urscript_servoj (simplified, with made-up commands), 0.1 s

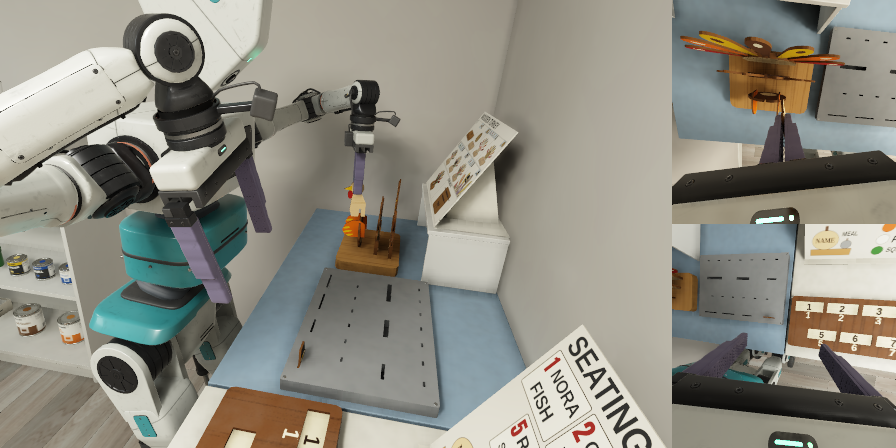R joints 133 83 -92 125 -57 102 -129, 314 -294 281, 17 26 -95, 3 -97 -25, 128. L joints 117 73 -96 120 -74 103 -114, 358 326 195, 1 0 -100, 31 -95 1, 4. Torso joints 381. Base. Camera 529 -724 531, -19 90 -39, 97 24 7
right: servoj([2.3271, 1.4475, -1.6044, 2.1819, -1.0005, 1.7717, -2.2573])
right: rq_move(0)
left: servoj([2.0383, 1.2752, -1.6707, 2.0952, -1.2835, 1.7916, -1.9820])
left: rq_move(248)
set_torso([0.381])
set_base([0.000, 0.000, 0.0000])

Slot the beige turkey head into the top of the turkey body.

left: servoj([2.0366, 1.3331, -1.6488, 2.0412, -1.3095, 1.8512, -2.2280])
left: rq_move(255)
set_base([0.000, 0.000, -0.0003])
